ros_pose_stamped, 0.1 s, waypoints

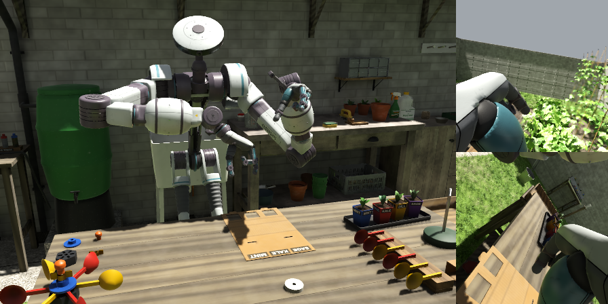R 598 81 1015, 40 0 -92, 2 100 1, 53, tips 22 4 153, 22 101 154, 8 54 93. L 748 198 1274, 56 -57 -60, -83 -39 -40, 70, tips 22 5 154, 22 -117 155, 8 -55 93. Base. Camera 1944 -346 1502, -93 25 -28, 26 97 -1
right_pose: {position: {x: 0.5979, y: 0.0806, z: 1.0150}, orientation: {x: 0.009, y: 0.979, z: 0.004, w: 0.206}}
right_gripper: {position: 0.0529}
right_thumb: {thumb_x: 0.0218, thumb_y: 0.0042, thumb_z: 0.1532}
right_index: {index_x: 0.0219, index_y: 0.1005, index_z: 0.1544}
right_middle: {middle_x: 0.0080, middle_y: 0.0545, middle_z: 0.0928}
left_pose: {position: {x: 0.7480, y: 0.1980, z: 1.2741}, orientation: {x: 0.706, y: -0.549, z: 0.443, w: 0.059}}
left_gripper: {position: 0.0703}
left_thumb: {thumb_x: 0.0215, thumb_y: 0.0047, thumb_z: 0.1539}
left_index: {index_x: 0.0218, index_y: -0.1174, index_z: 0.1545}
left_middle: {middle_x: 0.0082, middle_y: -0.0546, middle_z: 0.0927}
base: {forward: 0.0000, left: 0.0000, turn_left: 0.000}

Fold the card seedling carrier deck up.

right_pose: {position: {x: 0.5978, y: 0.0807, z: 0.9996}, orientation: {x: 0.010, y: 0.978, z: 0.006, w: 0.210}}
right_gripper: {position: 0.0392}
right_thumb: {thumb_x: 0.0217, thumb_y: 0.0182, thumb_z: 0.1530}
right_index: {index_x: 0.0219, index_y: 0.0981, index_z: 0.1544}
right_middle: {middle_x: 0.0080, middle_y: 0.0545, middle_z: 0.0927}
left_pose: {position: {x: 0.7586, y: 0.1877, z: 1.2395}, orientation: {x: 0.665, y: -0.615, z: 0.420, w: 0.059}}
left_gripper: {position: 0.0688}
left_thumb: {thumb_x: 0.0215, thumb_y: 0.0038, thumb_z: 0.1537}
left_index: {index_x: 0.0218, index_y: -0.1154, index_z: 0.1546}
left_middle: {middle_x: 0.0082, middle_y: -0.0545, middle_z: 0.0926}
base: {forward: -0.0003, left: -0.0002, turn_left: 0.000}
